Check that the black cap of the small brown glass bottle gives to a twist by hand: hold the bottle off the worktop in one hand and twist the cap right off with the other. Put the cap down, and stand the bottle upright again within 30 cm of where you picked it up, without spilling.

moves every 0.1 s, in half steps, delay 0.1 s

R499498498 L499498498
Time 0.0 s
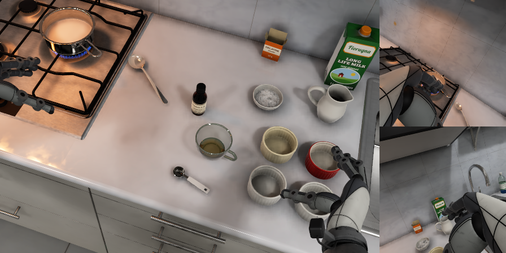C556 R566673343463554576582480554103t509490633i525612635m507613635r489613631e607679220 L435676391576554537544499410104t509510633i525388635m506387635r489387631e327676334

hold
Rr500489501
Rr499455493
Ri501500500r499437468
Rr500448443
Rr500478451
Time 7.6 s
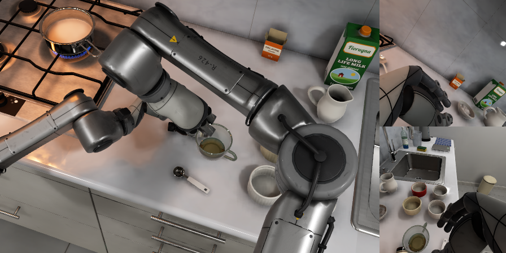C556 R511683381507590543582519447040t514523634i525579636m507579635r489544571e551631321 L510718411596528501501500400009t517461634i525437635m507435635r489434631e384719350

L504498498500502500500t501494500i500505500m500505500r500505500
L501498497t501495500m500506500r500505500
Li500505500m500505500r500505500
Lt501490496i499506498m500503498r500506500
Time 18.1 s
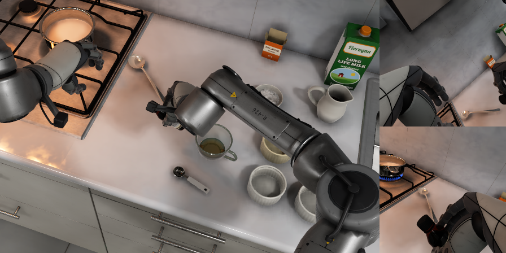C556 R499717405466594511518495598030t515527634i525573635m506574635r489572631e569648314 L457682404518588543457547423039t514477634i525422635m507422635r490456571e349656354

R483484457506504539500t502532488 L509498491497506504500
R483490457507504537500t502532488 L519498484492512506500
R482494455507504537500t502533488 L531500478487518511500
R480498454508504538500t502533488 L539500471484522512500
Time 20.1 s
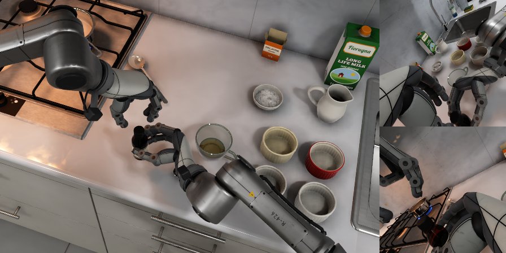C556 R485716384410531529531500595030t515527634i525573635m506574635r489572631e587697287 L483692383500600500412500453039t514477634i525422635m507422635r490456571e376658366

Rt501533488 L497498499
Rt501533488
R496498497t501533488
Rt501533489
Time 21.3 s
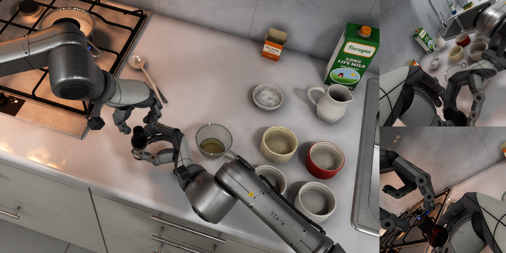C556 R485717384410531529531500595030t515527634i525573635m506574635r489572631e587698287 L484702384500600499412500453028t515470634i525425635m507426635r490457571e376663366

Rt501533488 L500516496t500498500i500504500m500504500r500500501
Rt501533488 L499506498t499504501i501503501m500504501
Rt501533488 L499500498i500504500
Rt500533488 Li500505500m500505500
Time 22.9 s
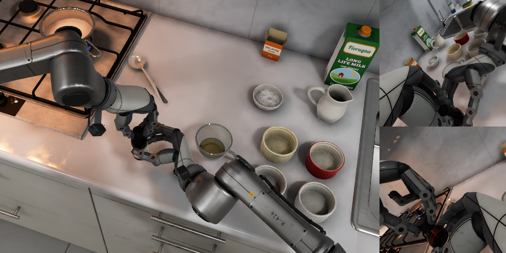C556 R485716384410531529531500595030t515526634i525573635m506574635r489572631e587698287 L484705384500600500412500453014t516466633i526436635m506436635r490456564e375664366

Rt500533489 Lt502470488r500499497
Rt500533488 L499498498500488500500t502470488
Rt500533488 L499498498500466500500t502470488r499499498
Rt500533489 L498498496501438502500t502470488m499515493r499498499
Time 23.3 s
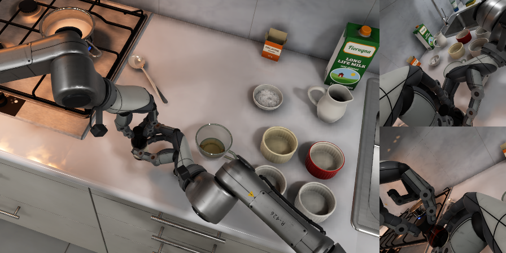C556 R485717384410531529531500595030t515526634i525573635m506574635r489572631e587698287 L484705384500600499415500448014t516466634i526436635m507436635r489455561e376664366

Rt500533489 L500498496501412502500t502470488
Rt500533489r501496499 L500496496501398502500t502470487i497515494m499516492e572478515
Rt500533488 L499496498501392502500t502469487i497513495
Rt500533488 L501496497501390502500t502470487i497512495m499517491e606476512
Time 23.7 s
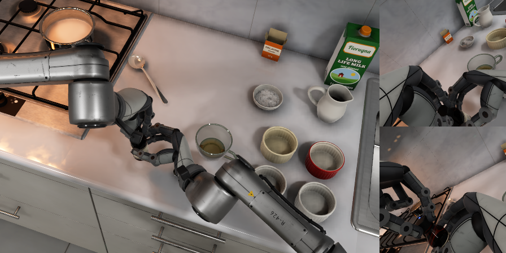C556 R485716384410531529530500595030t515526634i525573635m506574635r489572631e587697287 L483705384501600499463499407013t516466634i527438634m507435636r489454560e384659368

Rt500533489 L500498496502390504500t502470488e609440504
Rt500533489r500497499 L499498494502392504500t501485495i498507497m500509496e613414493
Rt500533489 L498494496500392504500t500501500i500501500m500501500e612408482
Rt500534488 L498496496500392504500t500499500e606420474
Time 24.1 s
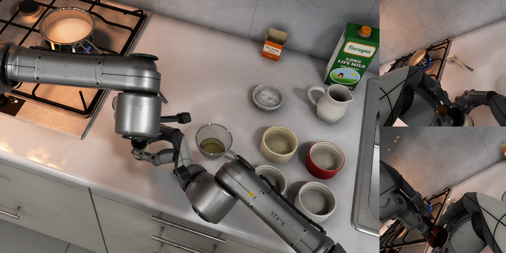C556 R485717384410531529531500595031t515526634i525572635m506574635r489572630e587697287 L484705384501600500540499408014t516466633i526437635m507434636r489454560e405647369

Rt500534488i498483495m500491497 L498496496499392503500i499499500r501503511e601434470
Rt500534488 L496496497501394502500t501492499i498502499m500504498r501503510e587446468
Rt500534488 L496496497501394502500t501486497i498505498m500507497r500501504e581462469
Rt500534488 L496498497498394501500t502480494i498509497m500510495r500500497e570474470
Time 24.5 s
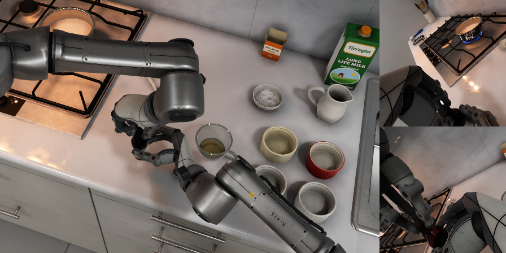C556 R485716384410531529531500595030t515526634i525572635m507574635r489572630e587698287 L484704383500600500593500464016t516467634i526435635m507434636r489457570e425632363

Rt500534488 L498498496498394501500t502480494i498510497e556486474
Rt500534488 L499496498500418500500t502482494i498509497r500500497e539498485
Rt500534488 L497496499499460498500t502482494m499509496r500499497
Rt500534488 L496498496499490498500t502483495i498507498r500499497
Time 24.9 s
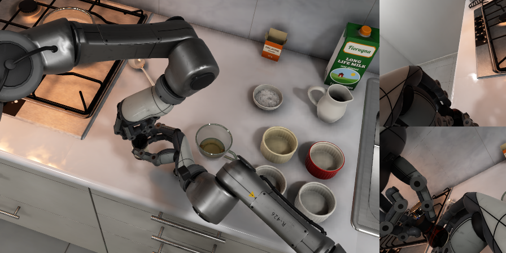C556 R486716384410531529531500595030t515526634i525572635m507574635r489572630e587698287 L484704384499600501596501530015t516466634i526436635m507434635r489456565e436628357

Rt500534488 Lt501484496m499508497r500499497
Rt500534488 Lt501485496m500508497
Rt500534488 Lt501492498i499504499m500504499
Rt500534488 Lt500500499i501500500m500500499r500500502
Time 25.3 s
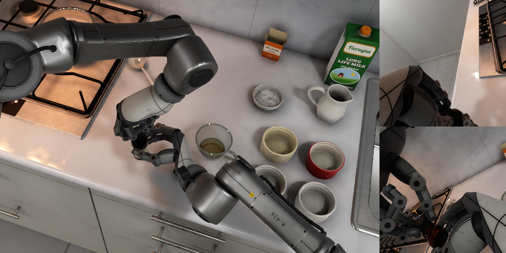C556 R485716384410531529531500595030t515526634i525572635m507574635r489572630e587698287 L484704383500600500595500531015t516466634i526436636m507434636r489455562e436628358

Rt500534488 Lm500500499
Rt500534488 Lt500500499i500499500m500499500
Rt500534488 Lt500501500m500499500
Rt500534488 Li499498499m500498500
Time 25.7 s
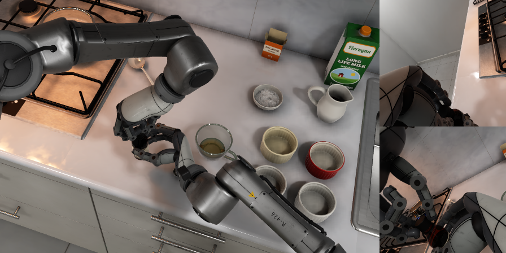C556 R486716384410531530531500595030t515526634i525572635m507574635r489572630e587698287 L484704383500600500595500531019t515468634i526434636m506433636r489455564e436628358

Rt500534488 Lt499504500i499494499m500495500r500501500
Rt500534488 Lt499506500i500490499m500493500r500501503
Rt500534488 Li500493500r500501505
Rt500533488 Lt500502501r500501506
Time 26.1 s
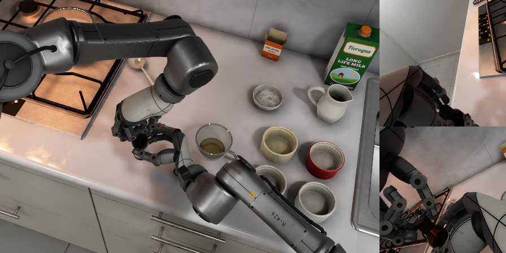C556 R486716384410531529531500595030t515526634i525573635m507574635r489572630e587698287 L484704383500600500595500530031t515473634i526427635m506427635r489456565e436628358

Rt500533488 L497498499500522500500t500499500i500500501
Rt501533488 L497498499500562500500r500500502
Rt500533488 L496498497500590500500r500500501e494456483
Rt500533488r500497500 L496496496500598500500
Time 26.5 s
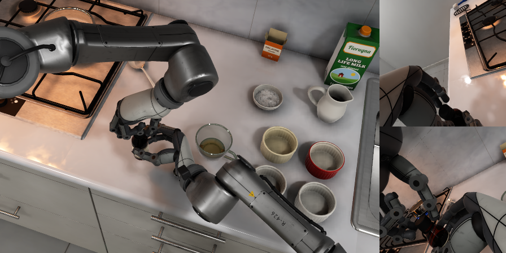C556 R485717384410531529531500595030t515526634i525573635m507574635r489572630e587698287 L484704384500600500600500502032t515473634i526425636m506425635r489457570e436625357

Rt501533488 L496496497500600500500
Rt501533488 L497496499502600499500
Rt501533488r500496499 L497496499502600499500
Rt501533488 L496496497500600500500e439466499
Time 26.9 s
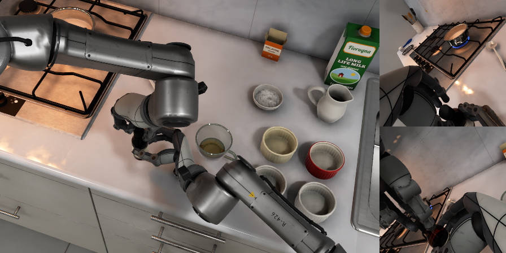C556 R486716384410531529531500595030t515527634i525573635m507574635r489573631e587698287 L484704384500600500575500434032t515473634i526425636m506425635r489457571e429615354

Rt501533488 L496496497500600500500
Rt501533488 L496498497499600498500
Rt501533488 L496498497499600498500
Rt501533488 L496498497499600498500e402508510
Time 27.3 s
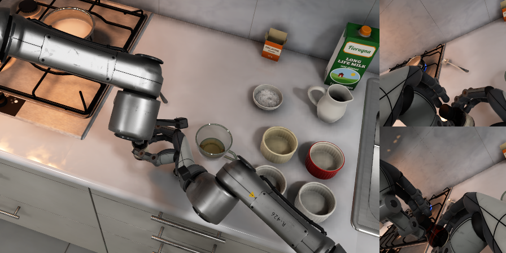C556 R486716384410531529531500595030t515527634i525573635m507574635r489572631e587698287 L484704383499600500511500401032t515473634i526425636m506425635r489457571e414609354

Rt501533488 L496498500499600498500
Rt501533488 L497498499498600496500
Rt501533488 L497498499498596496500t500497500i500503500m500503500
Rt501533488 L496498500498588496500t500496499i500503499m500502499
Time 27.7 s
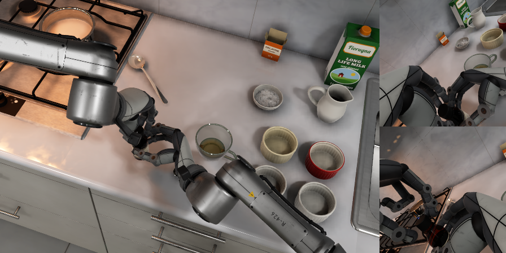C556 R485716384410531529531500595030t515527634i525573635m507574635r489572631e587698287 L484704383498600500441499420031t515473634i526426636m506425635r489457571e394612357

Rt501533488 L496498502498576496500t501486497i499508498m500507498r500499498
Rt501533488 L498498501498546496500t500499500i500501500m500501500r500500501
Rt501533488 L498498501498516496500t500496500i500502500m500502500r500499500
Rt501533488 Lt500493498i499504499m500504499r500500497
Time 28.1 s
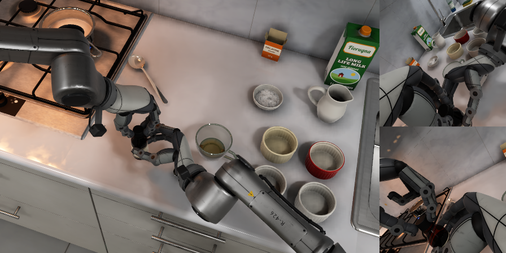C556 R485717384410531529531500595030t515527634i525573635m507574635r489572631e587698287 L483704383499600501411499454021t516467633i525430635m506429635r489457571e381623360

Rt501533488 Lt501488497i499507499m500507498r500500497
Rt501533488 Lt502479493i498511497m500511496r500500497
Rt501533488 L499500498499494498500t502473489i498514495m499513494r500500497
Rt501533488 L501500497500466500500t502473489i498514495
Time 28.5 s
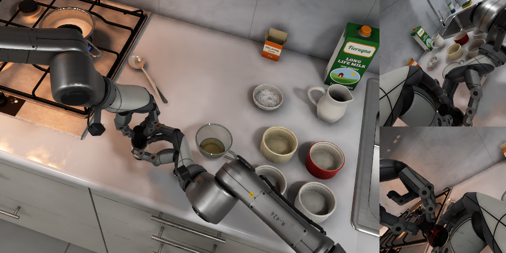C556 R485716384410531529531500595030t515527634i525573635m507574635r489572631e587698287 L483704383500600500412500453015t516464633i525433635m507432634r489456567e380624360

Rt501533488i497482494 L502498495500434500500t503472488i498516494m500514494r500500497
Rt501533488 L502496495501414502500t502472488i498516495r500499497
Rt501533488 L503496496501404502500t502473488m500514495r500499497
Rt501533488i499482494m500490496 L502496499501398502500t502473488r500499497
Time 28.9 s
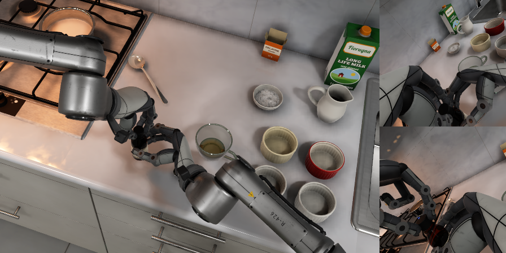C556 R485716384410531529531500595030t515527634i524573635m507574635r489572631e587698287 L484704383501600499444499417014t516463633i526433635m507432634r489456563e389614357

Rt501533488 L500498500501398502500t502473488r500499498
Rt501532489i499481494 L500498500502398504500t502474489i497515494
Rt501532489 L501498497502398504500t501478492i497513496m500511496r500498499
Rt501532489 L501498497502398504500t501479492i498512496m500510496
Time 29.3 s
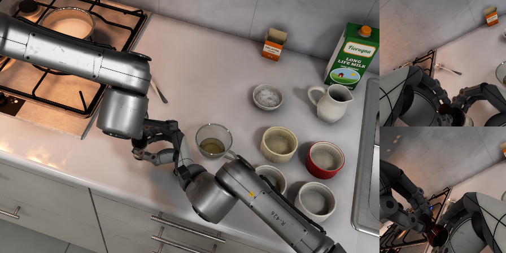C556 R485717384410531529531500595030t515527634i525573635m507574635r489572631e587697287 L484703384501600499515499401014t516463633i526433635m506433635r489454561e409609355

Rt501532489 L499498498502398504500t501479492e591524495
Rt501532489 L497498499499398503500t501481493i498510496m500509496
Rt501532489 L499498498499398503500t501481493
Rt501532489 L497500499501398502500t501480493i497511496m500510496
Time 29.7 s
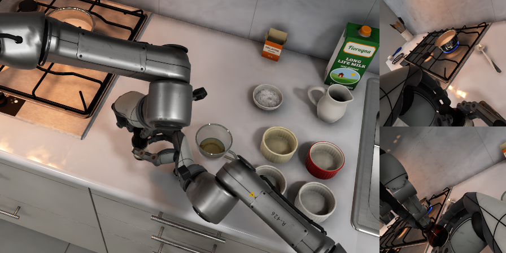C556 R486716384410531529531500595030t515527634i525573635m507574635r489572631e587697287 L484703384501600500578499437015t516464633i526433635m507433635r489453560e426613354

Rt501533488 L497500499500398500500t501478492i498512496m500511495
Rt501533488 L496498500500400500500t502475490i498514495m499512494e535554512
Rt501533489 L496498500498400501500t502475489
Rt501532489 L496496497498424501500t502475490
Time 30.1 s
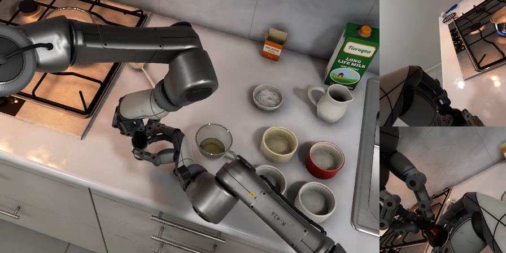C556 R485716384410531529531500595030t515527634i525573635m507574635r489572631e587698287 L484703384500600501600500506014t516464633i526434635m506433634r489453560e435623356

Rt501533489m499490496 L496492497500464500500t502474489i497514495m500512495
Rt501533488 L496492497t502473489i497515495m500513495
Rt501533488 Lt502473489
Rt501533488 Lt502474489
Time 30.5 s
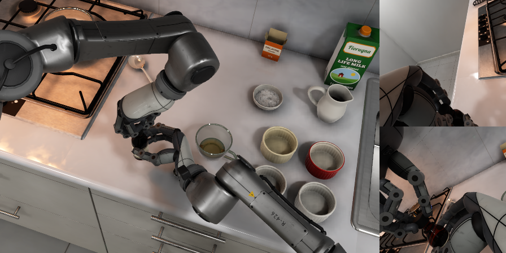C556 R485716384410531529531500595030t515527634i525573635m507574635r489572631e587698287 L484702384500600500595500530014t516463633i526433635m506433635r489453560e436627357

Rt501533489 Lt501475489m500512494
Rt501533489 Lt501476491i497514495m500511495
Rt501533488 L496498497t501477491i497513495
Rt501533488 Lt501478491m500510495
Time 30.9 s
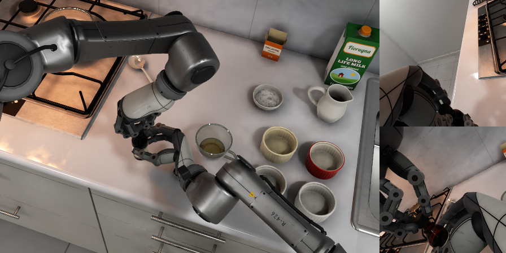C556 R485717384410531529531500595030t515527634i525573635m507574635r489572631e587698287 L484702384500600500595500530014t516463633i526433635m506433635r489453560e436627357

Rt501533488 L496496496t501478492
Rt501533488 Lt501479492
Rt501533488 Lt501477491
Rt501533488 Lt501476490
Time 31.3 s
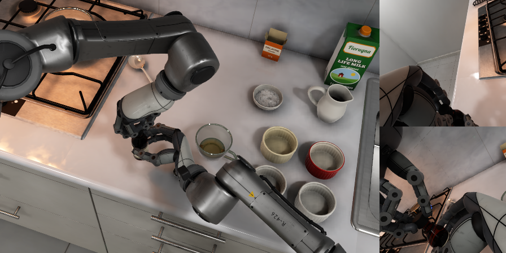C556 R485716384410531529531500595030t515527634i525573635m507574635r489572631e587698287 L484702384500600500595500530014t516464633i525433635m506433634r489453560e436627357

Rt501533488 Lt501475490i498514495m500511495
Rt501533488 L496494497500502500500t501474490
Rt501533488 L496482497500512500500t501474490i498515495m500512495
Rt501533488 L495470503500522500500t501474490
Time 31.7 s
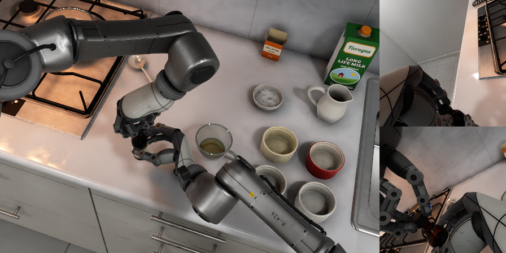C556 R485716384410531529531500595030t515527634i525573635m507574635r489572631e587698287 L484701384500600500596500529014t516464633i525433635m506433634r489453560e436627357

Rt501533489 L488470526500526500500t501475490
Rt501533489 L482478554500526500500t500476490m500511495
R494498501t501533488 L475494580500530500500t500477491i497514495
R490498503t501533488 L471508595500536500500t500478492
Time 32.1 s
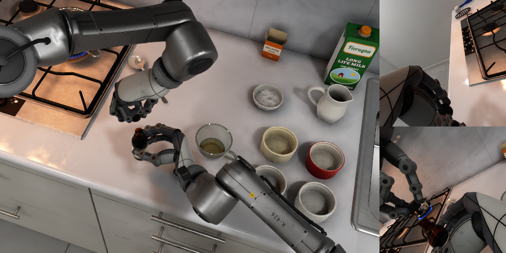C556 R485716384410531529531500595030t515527634i525573635m507574635r489572631e587698287 L481696394500600499600500507014t516463633i526433635m506433634r489453560e435624357

R486500503t501533488 L472528597502540499500t500478492m500510496
R483500502t500533489 L473548589502540499500t500478492
R483502502t500533489 L477570574502540499500t500478492i498513495
R483502502t500533488 L482586558504540500500t500478492
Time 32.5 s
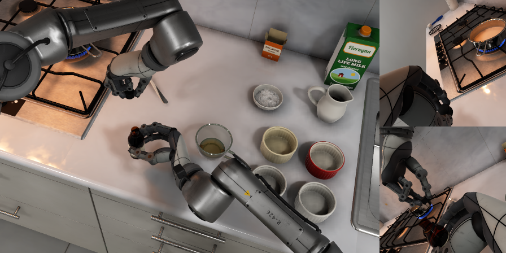C556 R483717385410531529531500595030t515527634i525573635m507574635r489572631e585699289 L477706413500600498598500478014t516464633i525433635m506433635r489453560e434631360

R481504503t500533488 L486596540504540500500t499478492
R483508502t500533488 L490600525504540498500t499478491e495542513
R485510501t500533489 L493598513502540499500t500477491
R487510500t500533489 L495586503502536499500t500476490i498513495
